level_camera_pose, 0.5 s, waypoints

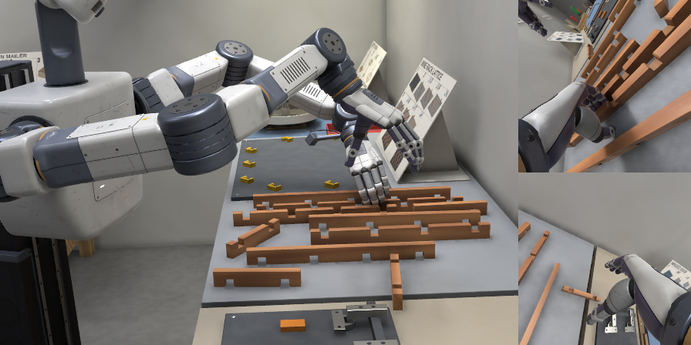R 198 365 1194, 0 100 0, 95 0 -32, 96, tips 15 -12 123, 21 106 124, 4 106 125, -13 107 122, -28 104 102. L 227 570 1560, 27 95 -12, 6 11 99, 45, tips 15 -17 124, 21 -77 126, 4 -77 125, -12 -77 122, -27 -80 109. Base. Camera 598, -2 30 95, 100 6 0
R550591549500600500595500468096t500500500i500500500m500500500r500500500l500500500 L557642640527595488506511599045t500500500i500500500m500500500r500500500l500500500 B500500500

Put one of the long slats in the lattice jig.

L557643640528596497503502600000t502468492i500519497m500511498r500509500l500509500
